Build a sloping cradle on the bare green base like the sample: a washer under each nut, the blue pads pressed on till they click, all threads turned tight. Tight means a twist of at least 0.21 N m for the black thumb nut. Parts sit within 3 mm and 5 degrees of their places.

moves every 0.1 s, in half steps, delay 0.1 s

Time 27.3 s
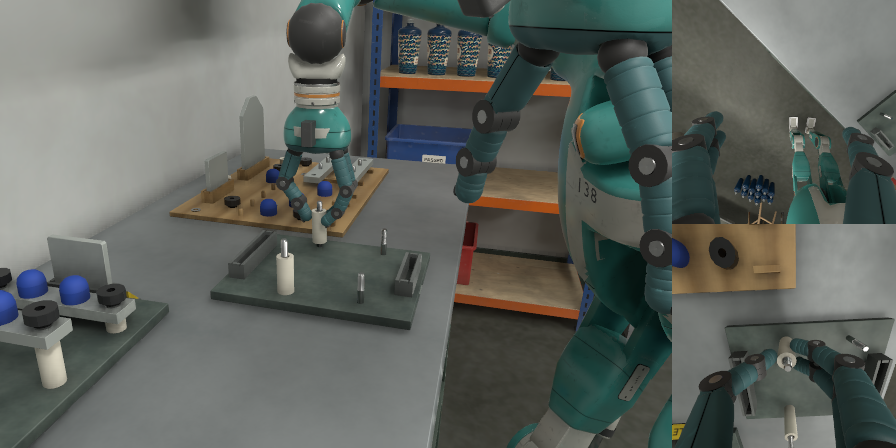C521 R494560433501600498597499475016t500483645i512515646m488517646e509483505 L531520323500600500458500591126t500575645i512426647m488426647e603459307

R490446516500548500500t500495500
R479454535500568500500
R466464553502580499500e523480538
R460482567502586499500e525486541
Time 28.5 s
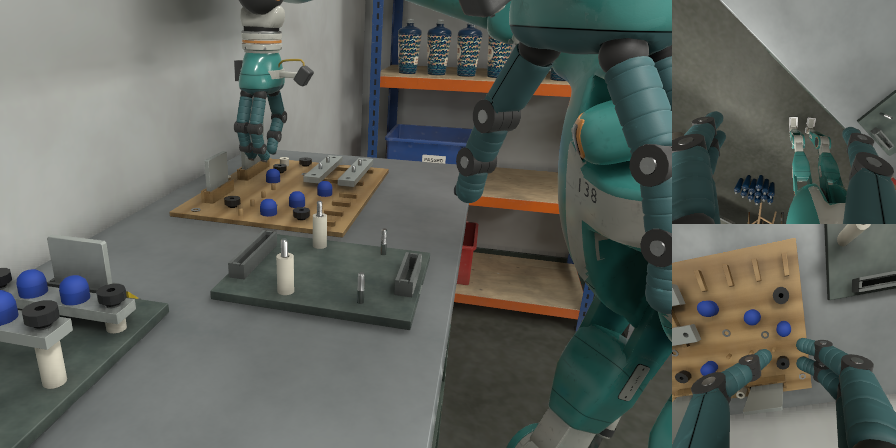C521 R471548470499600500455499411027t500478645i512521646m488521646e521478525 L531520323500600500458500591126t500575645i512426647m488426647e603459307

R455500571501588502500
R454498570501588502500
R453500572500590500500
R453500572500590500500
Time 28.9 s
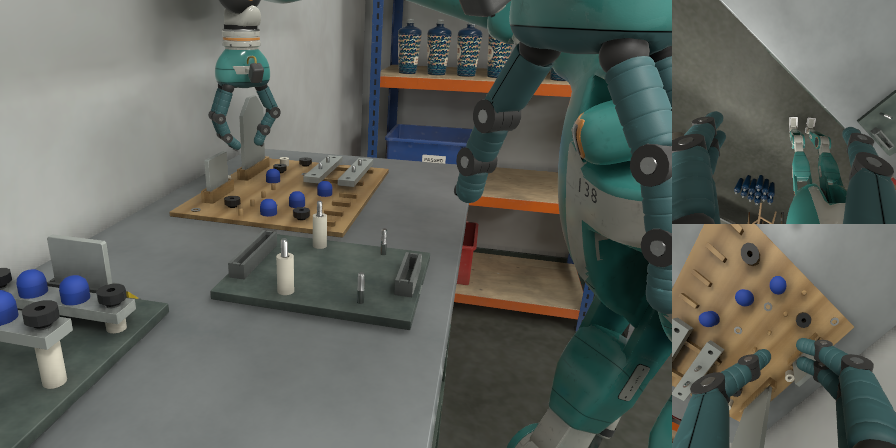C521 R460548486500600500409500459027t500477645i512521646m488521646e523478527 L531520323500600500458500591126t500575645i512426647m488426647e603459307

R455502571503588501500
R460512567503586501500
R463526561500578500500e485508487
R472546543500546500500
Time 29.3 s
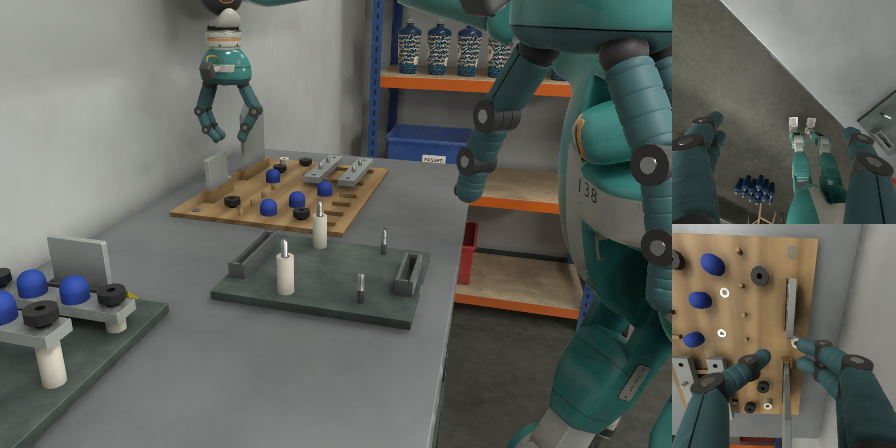C521 R451550502500600500403500524027t500477645i512521646m488521646e522480526 L531520323500600500458500591126t500575645i512426647m488426647e603459307

R482560527501516502500
R493558513
R497540504
R500520500
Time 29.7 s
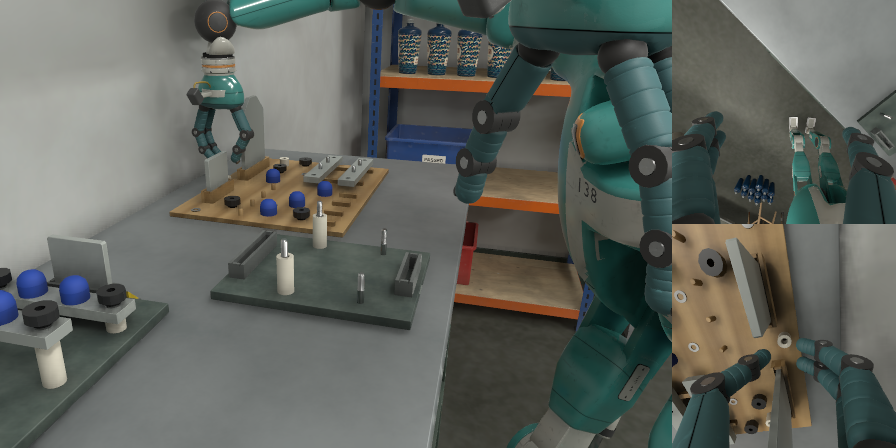C521 R447561507500600500407500538027t500477645i512521646m488521646e518484523 L531520323500600500458500591126t500575645i512426647m488426647e603459307

R500508500
hold
R500500500
R500500500t500499500
R502508499t500502500i500497500m500498500
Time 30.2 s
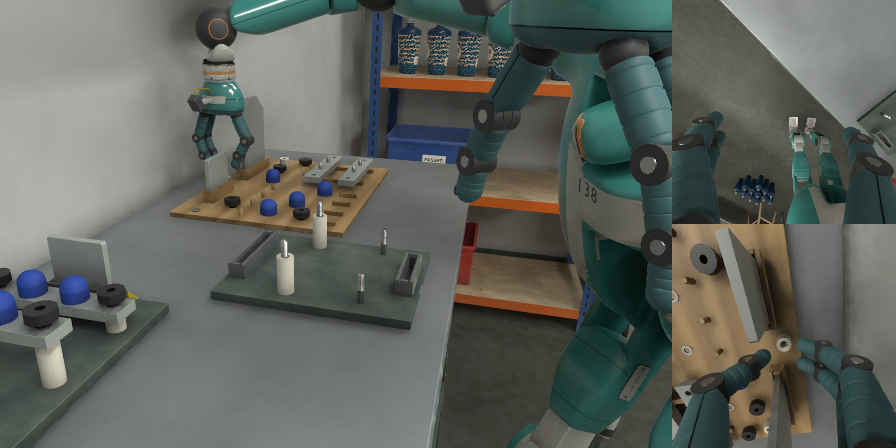C521 R447563507500600500407500537027t500477645i512521646m488521646e518485523 L531520323500600500458500591126t500575645i512426647m488426647e603459307

R503518496t500501500i500499500m500499500
R503528496t500503499i500497499m500497499
R501530497t500500501i500501500m500501500
R502526499
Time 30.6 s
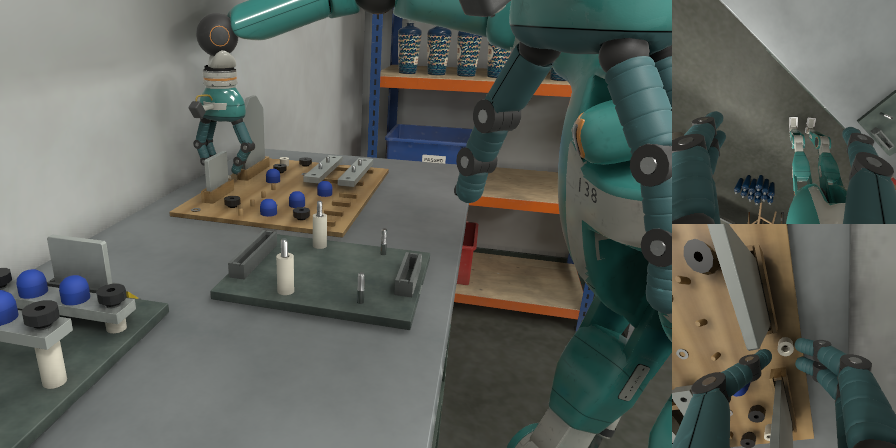C521 R448567507500600500407500537025t500478645i512520646m488520646e518486523 L531520323500600500458500591126t500575645i512426647m488426647e603459307

R500518500
R500508500
hold
hold
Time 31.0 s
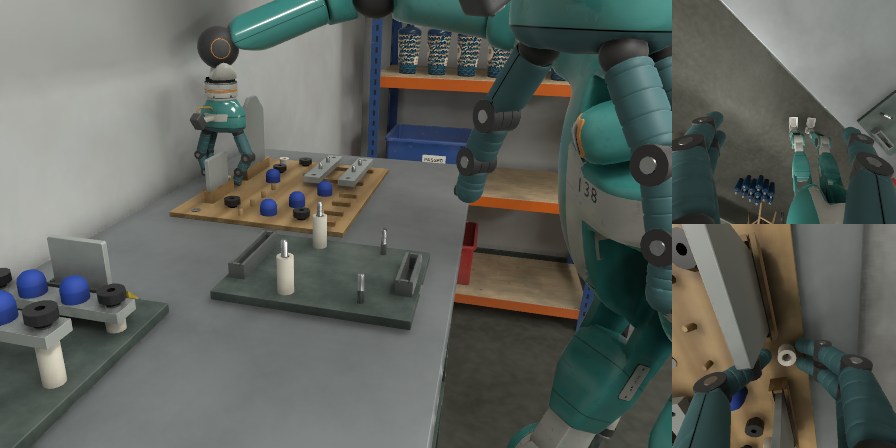C521 R448571506500600500407500537026t500478646i512521646m488521646e517488523 L531520323500600500458500591126t500575645i512426647m488426647e603459307

Rt500506500i500496501m500493501
Rm500491501
Ri500495500m500495500
Rt500505500i500494500m500495500
Rt500504499i500496499m500497499
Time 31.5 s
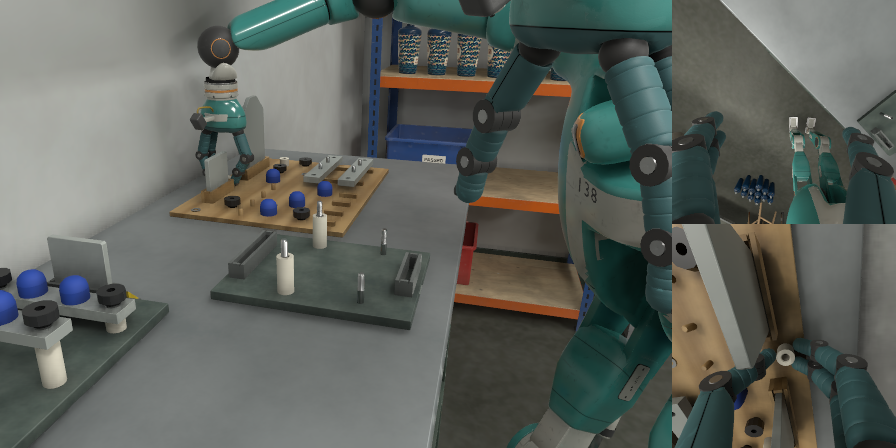C521 R448571506500600500407500537016t500483646i512517647m488515647e517488523 L531520323500600500458500591126t500575645i512426647m488426647e603459307

Rt500508497i500494498m500493498
hold
hold
R500490500t500507497i500495498m500493497
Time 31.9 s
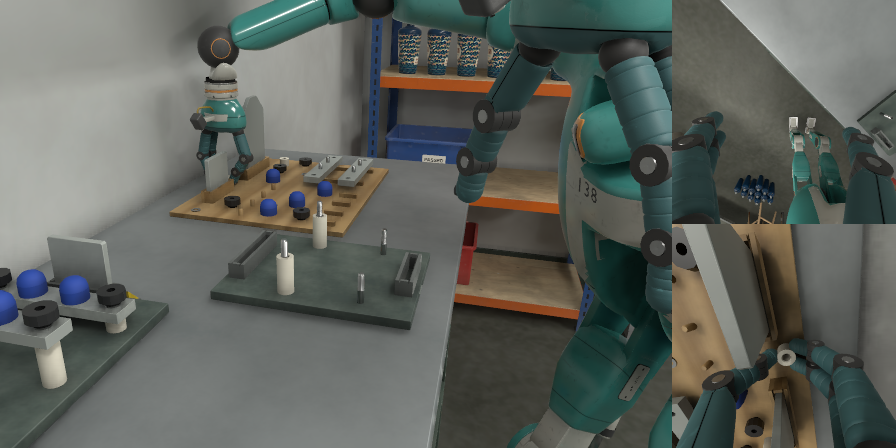C521 R448571506500600500407500537010t500486645i512514646m488513647e517488523 L531520323500600500458500591126t500575645i512426647m488426647e603459307

R500470500
R503446496t500508497i500494498m500491497
R505424493
R522420478500498500500t500509497i500494498e521462514 Le498500501
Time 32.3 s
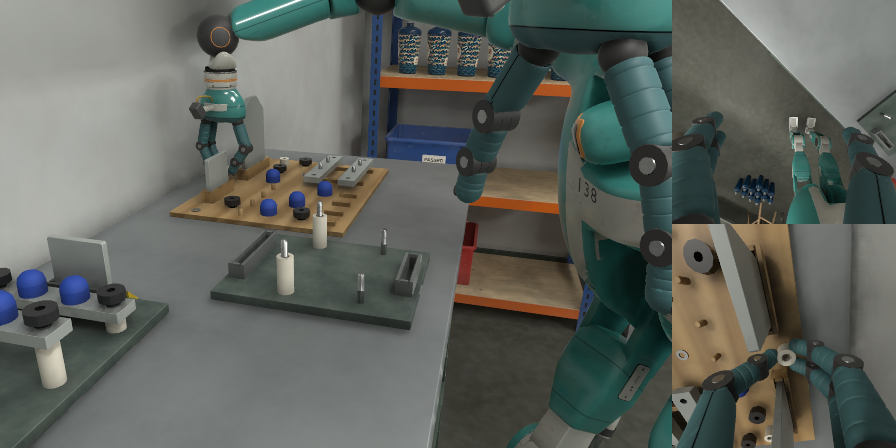C521 R448564506500600500407500537010t500486645i512513646m488513646e518486524 L531520323500600500458500591126t500575645i512426647m488426647e603459307

R544426454500496500500
R564450430
R577480417500498500500t500510496i500494498m500491496
R586496408499496498500i500493498
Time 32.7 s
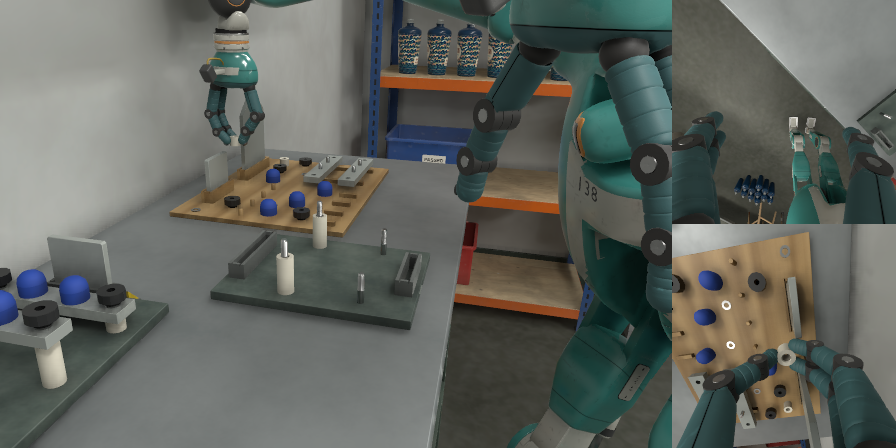C521 R457549497499600500407499536009t500487645i512513646m488513647e524478529 L531520323500600500458500591126t500575645i512426647m488426647e603459307

R587500405499496498500m500490496
R583500403
R578500401499496498500e488486479
R574502396499496498500
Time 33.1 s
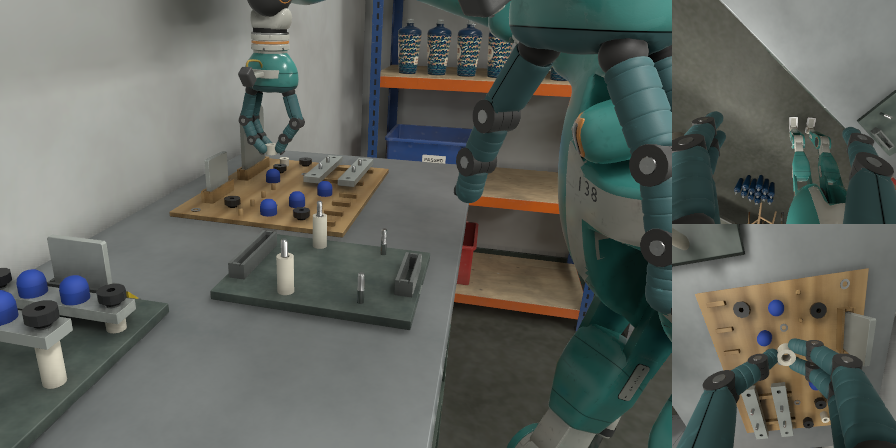C521 R476548476499600500406499534009t500487645i512513646m488512646e527477530 L531520323500600500458500591126t500575645i512426647m488426647e603459307

R566500391500496500500t500509497i500494498m500492497
R560500387
R553500387499498498500e454490425
R547500383499496498500t500508496i500495498e454488411
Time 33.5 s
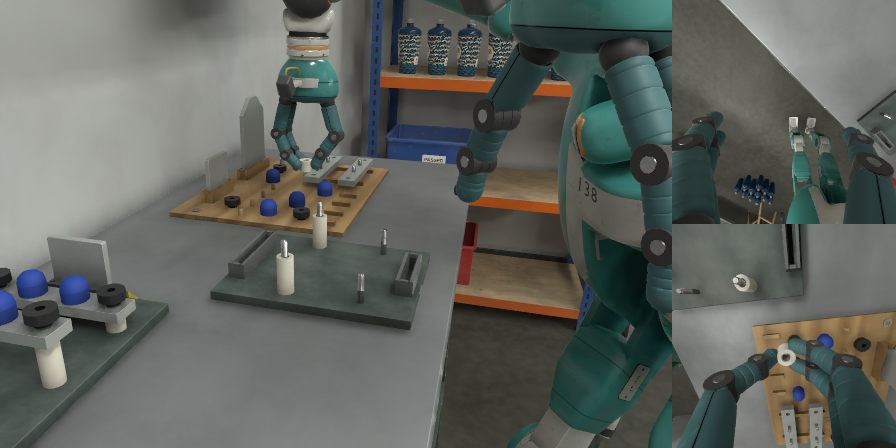C521 R491549452499600501405499531009t500486645i512513646m488512646e519474520 L531520323500600500458500591126t500575645i512426647m488426647e603459307

R541500379i500496498m500493497e456488399
R534502380499498498500t500507497e463492393
R530500376498496501500e470494385
R527500379498496501500t500510496i500493497m500490496e479500385
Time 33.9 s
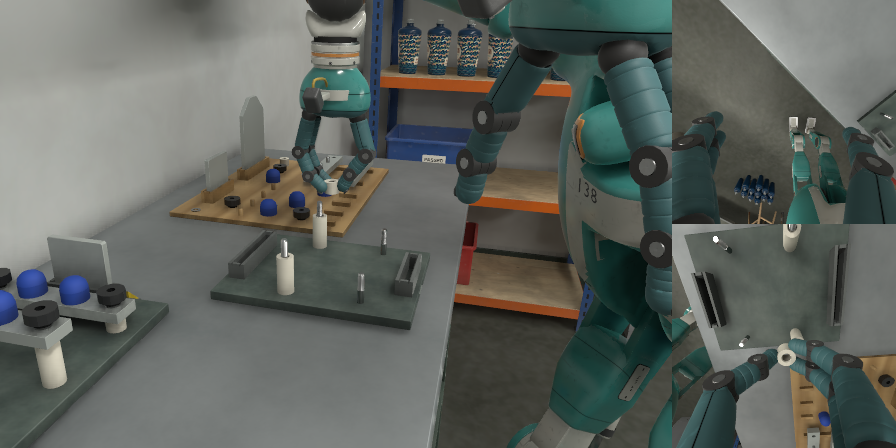C521 R501549426500600501404500529009t500487645i512513646m488513646e510472498 L531520323500600500458500591126t500575645i512426647m488426647e603459306

R526500382t500511495e488504385
R523508397498498501500i500492497m500489496e495508400
R519528417e497518417
R511538445498498501500
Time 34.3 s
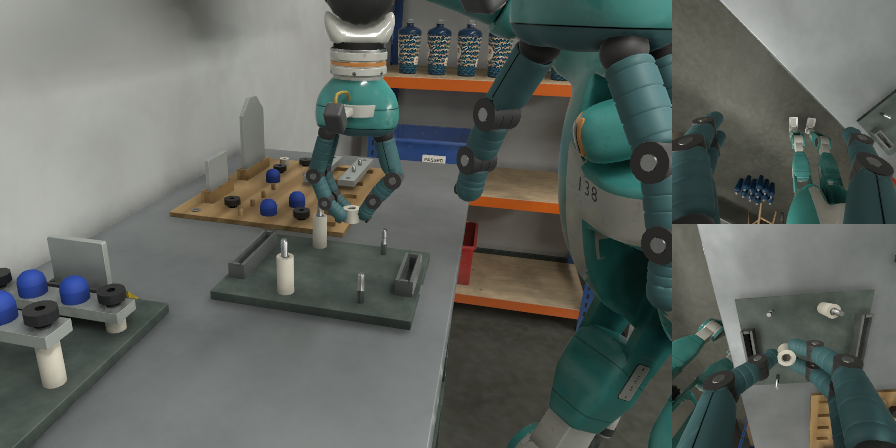C521 R507550400500600501404500526009t500487645i512513646m488512646e507472473 L531520323500600500458500591126t500575645i512426647m488426647e603459307

R504538476
R501530493
hold
R500504500
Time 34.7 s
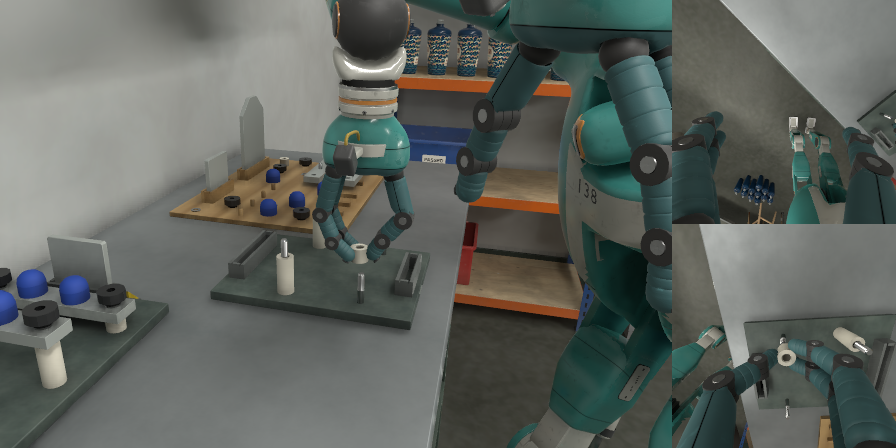C521 R508557393500600500403500526009t500487645i512513646m488512646e506477465 L531520323500600500458500591126t500575645i512426647m488426647e603459306

hold
hold
R501502502
R504506500502500504500
R506510499505500506500
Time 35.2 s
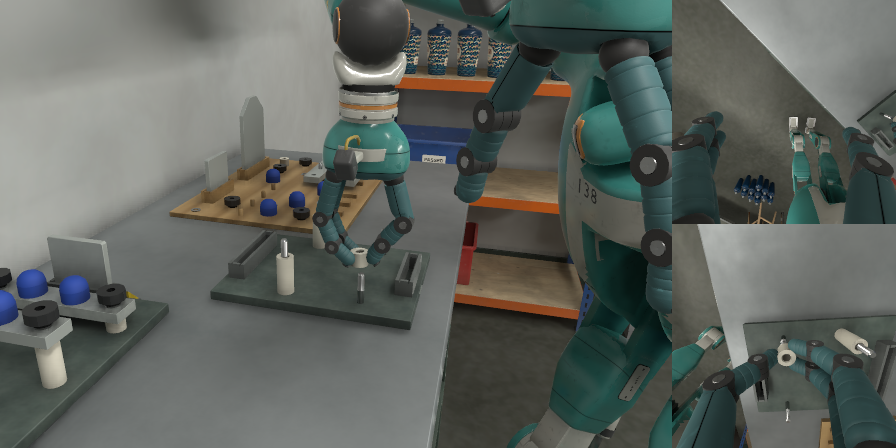C521 R509558393499600500403499526009t500487645i512513646m488512646e506477465 L531520323500600500458500591126t500575645i512426647m488426647e603459306

R505510497505500506500
R502508499
R500510500
R500512500
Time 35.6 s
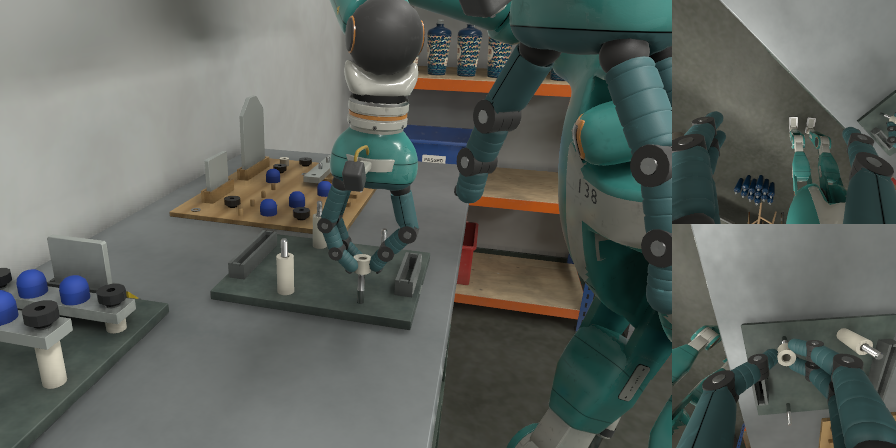C521 R509560392496600503403495526009t500487645i512513646m488512646e506477462 L531520323500600500458500591126t500575645i512426647m488426647e603459306

R500510500
R500510500
R500512500
R500512500
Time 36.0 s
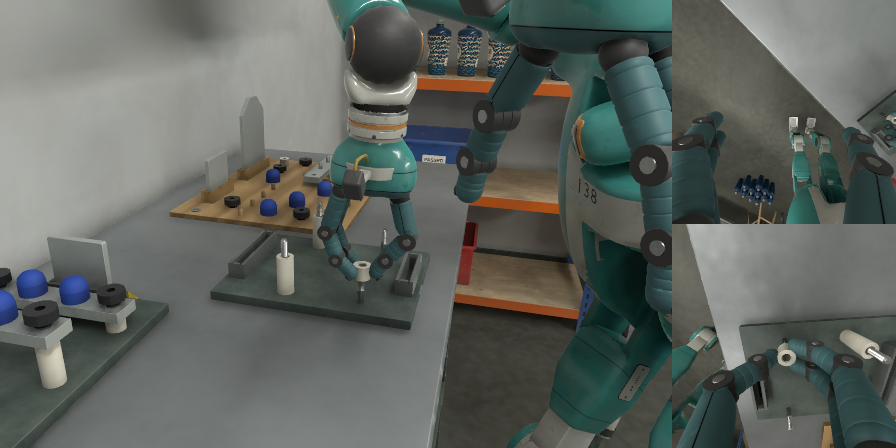C521 R510562393496600503403495526009t500487645i512513646m488512646e506479462 L531520323500600500458500591126t500575645i512426647m488426647e603459306

R500510500
R500510500
R500510500
R500510500
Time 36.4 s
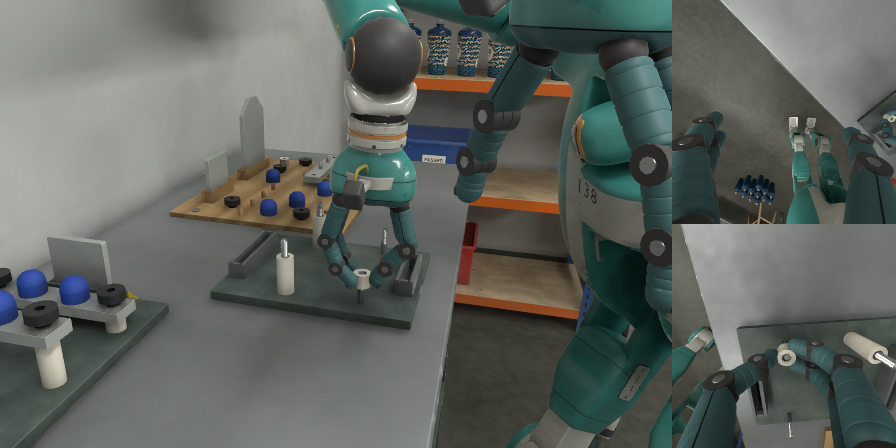C521 R510565393496600503403495526009t500487645i512513646m488512646e506480461 L531520323500600500458500591126t500575645i512426647m488426647e603459306

R500510500
R500512500
R500512500i500493498m500489495
R501510502
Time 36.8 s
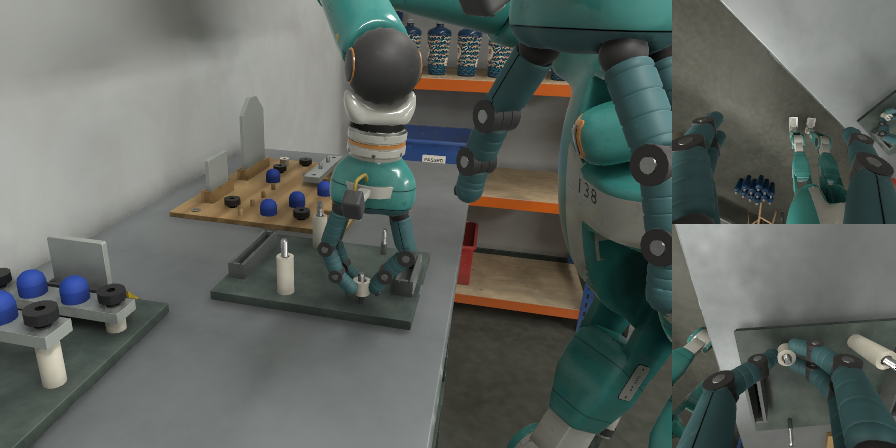C521 R510567392496600503403495526009t500487645i512513646m488512646e505482461 L531520323500600500458500591126t500575645i512426647m488426647e603459306

R501510502
R500510500
R502510499e502498495
hold
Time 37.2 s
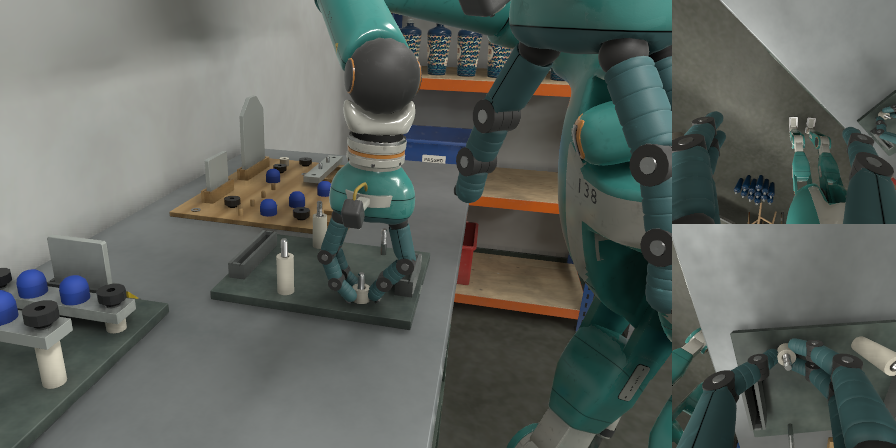C521 R509570393496600503403495526009t500487645i512513646m488512646e505483460 L531520323500600500458500591126t500575645i512426647m488426647e603459306

R500502500
hold
hold
Rt500507497i500495498m500492497
R501500502t500502499i500498499m500498499
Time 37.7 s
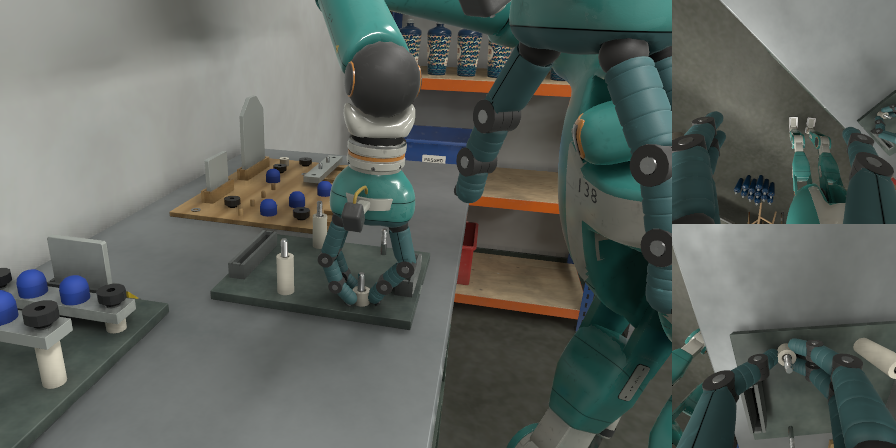C521 R510570393496600503403495526008t500487644i512513646m488512646e505482460 L531520323500600500458500591126t500575645i512426647m488426647e603459306

R501498502t500499500i500501500m500501500
R500492500t500498500i500502500m500502500
R500474500t500497500i500503500m500503500
R500456504500502500500t500496500i500505500m500505500
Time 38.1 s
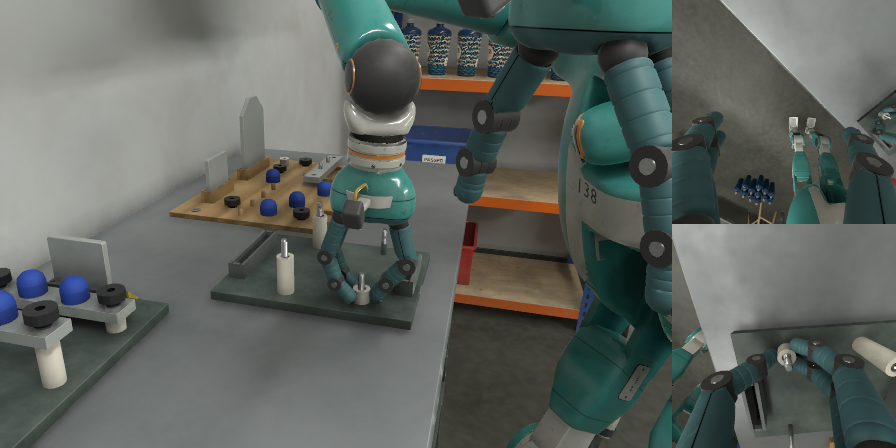C521 R510569393496600503403495526013t500485645i512515646m488514646e505482460 L531520323500600500458500591126t500575645i512426647m488426647e603459306

R500444527500510500500t500494500i500506500m500506500
R498442555500522500500
R498454586500530500500
R498470613499534498500t500498501e509468612
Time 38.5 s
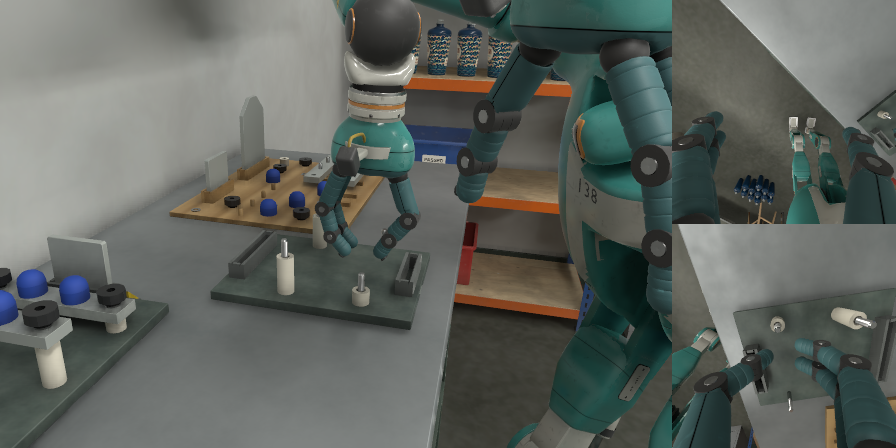C521 R509557401496600503407495536024t500479645i512520646m488520646e506475468 L531520323500600500458500591126t500575645i512426647m488426647e603459306

R497486624499536498500e515480620
R497494629499538498500e524488629
R497502629499536498500e534496626
R496500627500536500500
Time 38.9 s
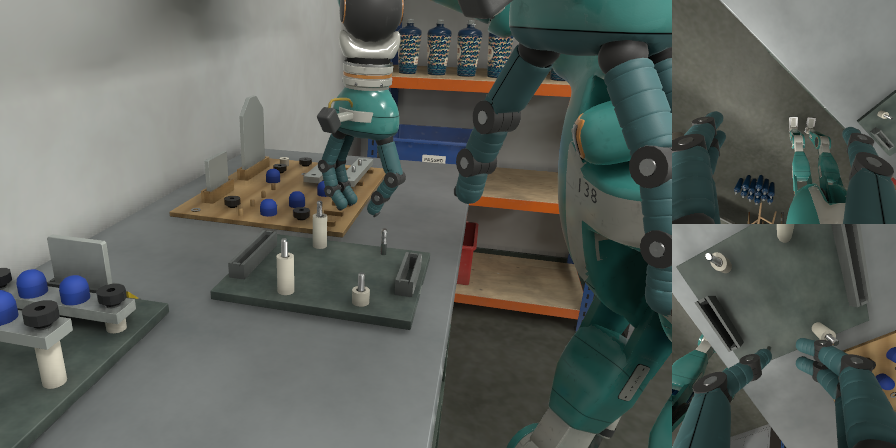C521 R509554429498600502421497561026t500478646i512521646m488521646e509471494 L531521323500600500458500591126t500575645i512426647m488426647e603459306

R492498627500538500500
R488502629501538497500
R484500629501536497500
R478500627500536500500
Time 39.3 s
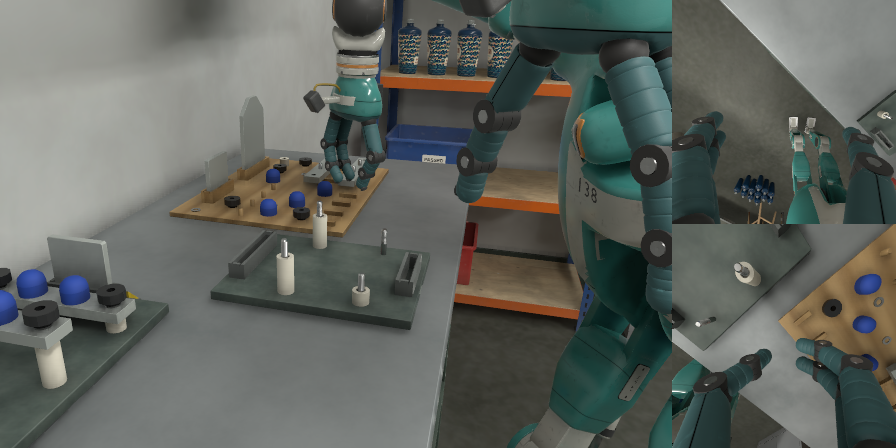C521 R506554457499600502441498581026t500478646i512521646m488521646e522473522 L531520323500600500458500591126t500575645i512426647m488426647e603459306

R472500623500536500500
R465500622500536500500
R459500621500536500500
R454500619500536500500
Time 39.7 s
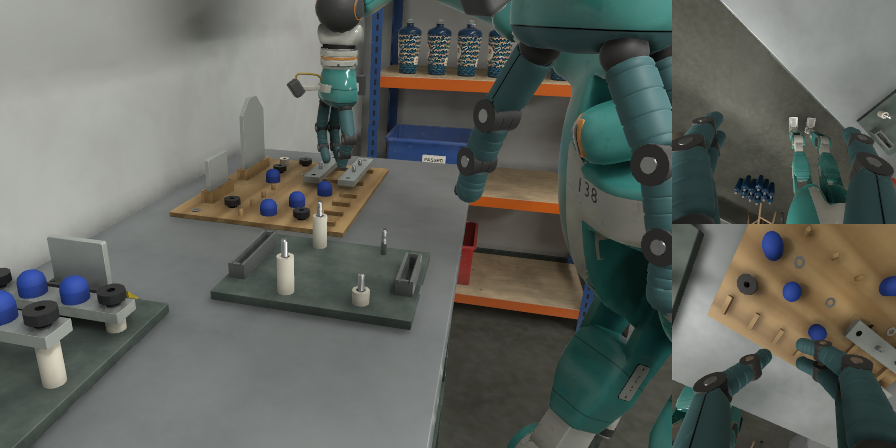C521 R500554485500600501465499594026t500478646i512521646m488521646e540478542 L531520323500600500458500591126t500575645i512426647m488426647e603459306

R449500617500538500500
R445500614500536500500e526512516
R442500616500536500500
R442502612501536502500
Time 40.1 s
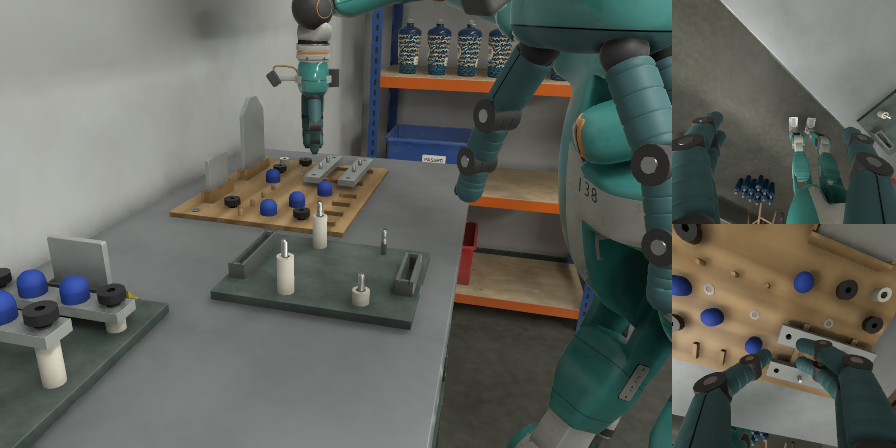C521 R488554511500600500493500600026t500478646i512521646m488521646e550480548 L531520323500600500458500591126t500575645i512426647m488426647e603459306

R444508608501536502500
R447512605501534502500
R455520589501524502500
R465528569501514502500
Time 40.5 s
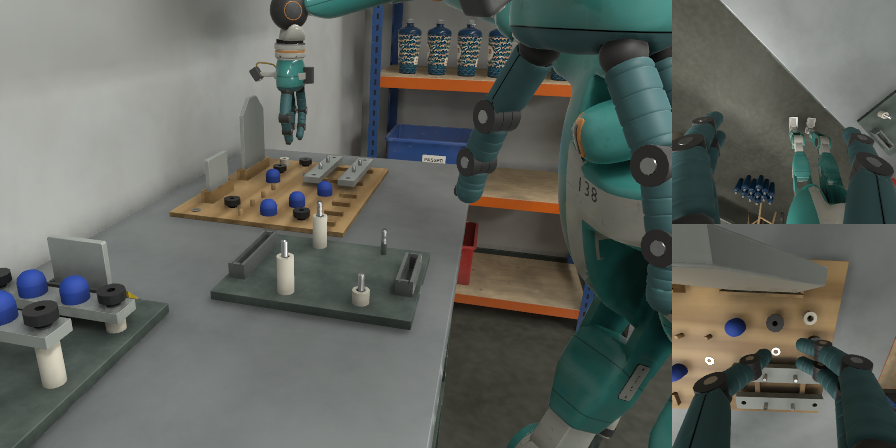C521 R476556534500600499519501598026t500478646i512521646m488521646e549480547 L531520323500600500458500591126t500575645i512426647m488426647e603459307

R477534543503508501500
R488534521
R495522507500500500500
hold
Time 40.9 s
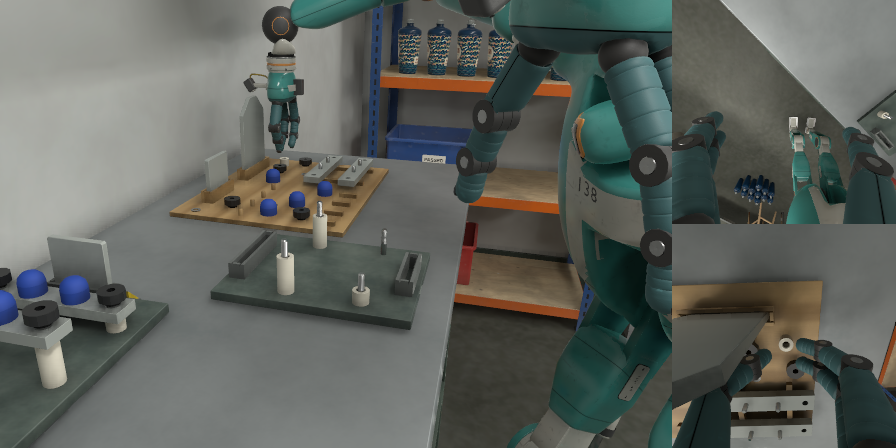C521 R471563543500600500524500597026t500478646i512521646m488521646e543480544 L531520323500600500458500591126t500575645i512426647m488426647e603459307

R500500500
hold
Rt500501500
R502508499t500504499i500498500m500498500
R502518499t500502500m500499500
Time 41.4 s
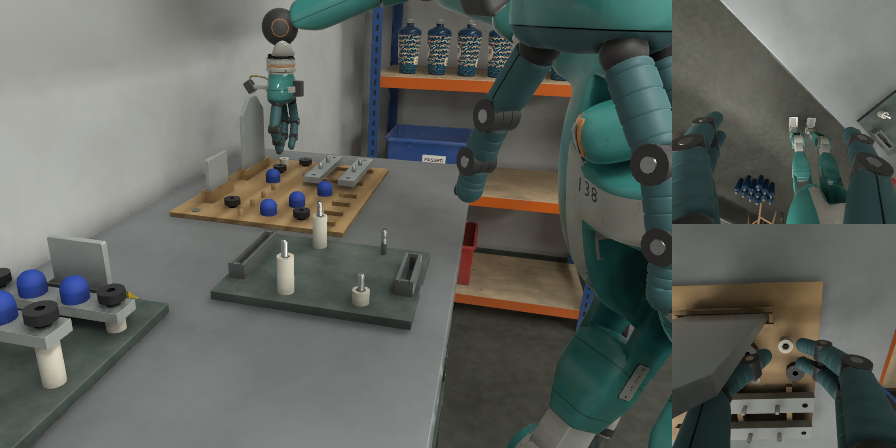C521 R471563543500600500524500597026t500478646i512521646m488521646e542480544 L531520323500600500458500591126t500575645i512426647m488426647e603459307

R502526499t500504499i500497500m500497500
R502528499t500499500i500499500m500500501
R500524500m500500501
R499518498i500501500m500501500
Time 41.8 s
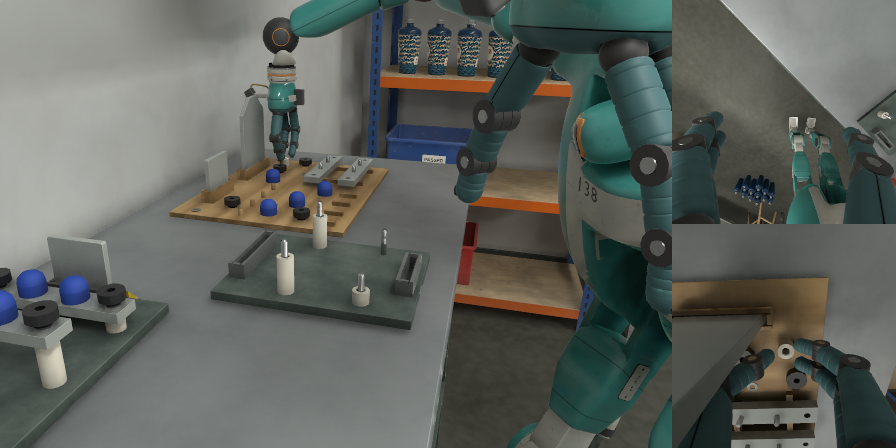C521 R472568543500600500524500597021t500481645i512519646m488519647e541481543 L531520323500600500458500591126t500575645i512426647m488426647e603459307

R500510500
hold
hold
hold
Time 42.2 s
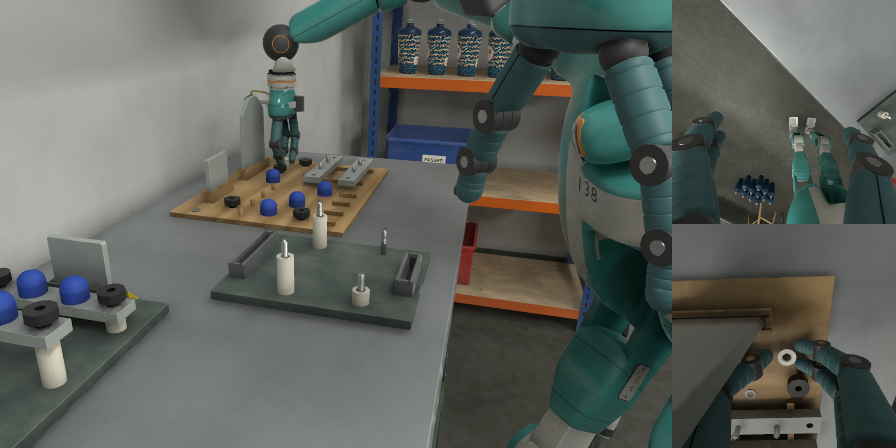C521 R472571542500600500524500597023t500479645i512520646m488520647e540481543 L531520323500600500458500591126t500575645i512426647m488426647e603459307

Rt500504500i500496500m500495500
hold
Rt500504500i500496500m500495500
Rt500504500i500495500m500495500
Rt500501500i500499500m500499500
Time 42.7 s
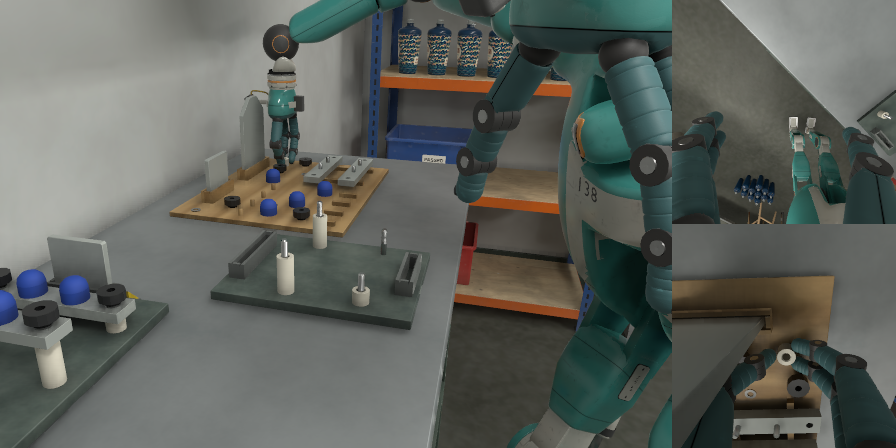C521 R472571542500600500524500597015t500483645i512516646m488515647e540481543 L531520323500600500458500591126t500575645i512426647m488426647e603459307

Rt500505499i500496499m500496499
Rt500510496i500493497m500492497
Rt500513495i500491497m500490496
R500490500t500511495
